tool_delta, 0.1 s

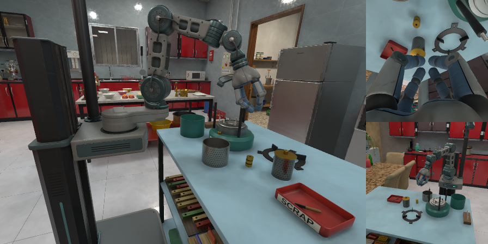R 283 135 660, 38 91 -19, 90 -31 31, 17, tips 0 -18 157, 17 0 158, 0 18 157, -18 0 158. Base. Camera 374, 1 29 96, 100 -2 0

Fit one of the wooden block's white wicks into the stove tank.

R545511469505505500500i500500500m500500500r501500500 B500500500
